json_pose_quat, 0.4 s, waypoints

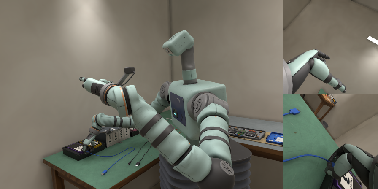R 543 -273 32, 6 -8 -100, 77 64 -1, 0, tips 14 31 90, 16 43 92, 6 37 57. L 453 215 496, -7 -100 5, -98 6 -21, 61, tips 13 11 103, 13 -89 104, 5 -37 63. Base. Camera 431 951 566, -17 -97 -17, -98 18 -5
{"right": {"position": [0.543, -0.273, 0.032], "rotation": [0.043, 0.424, 0.904, -0.024], "gripper": 0.000, "thumb": [0.014, 0.031, 0.090], "index": [0.016, 0.043, 0.092], "middle": [0.006, 0.037, 0.057]}, "left": {"position": [0.453, 0.215, 0.496], "rotation": [0.476, 0.415, -0.550, 0.546], "gripper": 0.061, "thumb": [0.013, 0.011, 0.103], "index": [0.013, -0.089, 0.104], "middle": [0.005, -0.037, 0.063]}, "base": [0.000, 0.000, 0.000]}

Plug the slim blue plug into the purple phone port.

{"right": {"position": [0.543, -0.272, 0.038], "rotation": [-0.022, 0.430, 0.903, 0.009], "thumb": [0.015, 0.037, 0.088], "index": [0.018, 0.037, 0.088], "middle": [0.006, 0.037, 0.054]}, "left": {"thumb": [0.013, 0.010, 0.103], "index": [0.014, -0.089, 0.104], "middle": [0.005, -0.036, 0.063]}}
